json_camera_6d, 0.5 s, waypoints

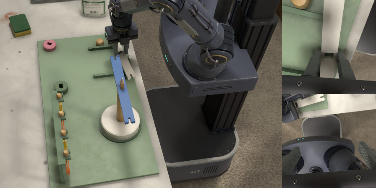R 5 -451 1482, -6 62 79, -18 -78 60, 110. L -76 -160 1601, -6 61 79, 94 -23 26, 29. Camera 1216, 7 -62 -78
{"right": {"position": [0.005, -0.451, 1.482], "rotation": [-0.982, 0.103, -0.161, -0.180, -0.781, 0.598], "gripper": 0.110}, "left": {"position": [-0.076, -0.160, 1.601], "rotation": [-0.340, -0.754, 0.562, 0.938, -0.233, 0.255], "gripper": 0.029}}

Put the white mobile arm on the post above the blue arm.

{"right": {"position": [0.005, -0.451, 1.482], "rotation": [-0.982, 0.102, -0.162, -0.180, -0.781, 0.597], "gripper": 0.110}, "left": {"position": [-0.070, -0.174, 1.473], "rotation": [-0.768, -0.531, 0.358, 0.637, -0.579, 0.509], "gripper": 0.000}}
